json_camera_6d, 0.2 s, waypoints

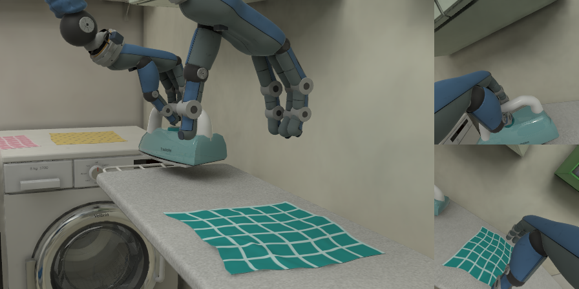R 29 -34 808, -3 98 17, 90 -5 42, 137, tips 27 -6 199, 37 157 200, 7 158 199, -22 156 194. L -100 -78 1277, 37 90 25, -63 44 -64, 8, tips 26 -58 196, 36 -94 199, 8 -90 198, -22 -92 192. Camera 1189, 3 -98 -18
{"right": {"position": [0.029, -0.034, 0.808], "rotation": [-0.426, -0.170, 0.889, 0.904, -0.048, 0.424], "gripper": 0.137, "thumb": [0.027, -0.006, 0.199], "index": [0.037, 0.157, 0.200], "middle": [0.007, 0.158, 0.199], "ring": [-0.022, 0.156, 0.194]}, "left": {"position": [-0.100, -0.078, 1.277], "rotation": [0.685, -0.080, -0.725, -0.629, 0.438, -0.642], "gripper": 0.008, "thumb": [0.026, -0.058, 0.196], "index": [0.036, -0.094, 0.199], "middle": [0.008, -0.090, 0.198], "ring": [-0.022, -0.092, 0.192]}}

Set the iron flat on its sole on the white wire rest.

{"right": {"position": [0.029, -0.034, 0.808], "rotation": [-0.426, -0.171, 0.888, 0.904, -0.050, 0.424], "gripper": 0.132, "thumb": [0.027, -0.003, 0.198], "index": [0.037, 0.154, 0.199], "middle": [0.007, 0.153, 0.199], "ring": [-0.022, 0.152, 0.194]}, "left": {"position": [-0.110, -0.087, 1.300], "rotation": [0.812, -0.087, -0.577, -0.479, 0.467, -0.743], "gripper": 0.000, "thumb": [0.030, -0.085, 0.186], "index": [0.036, -0.075, 0.192], "middle": [0.007, -0.085, 0.195], "ring": [-0.022, -0.091, 0.192]}}
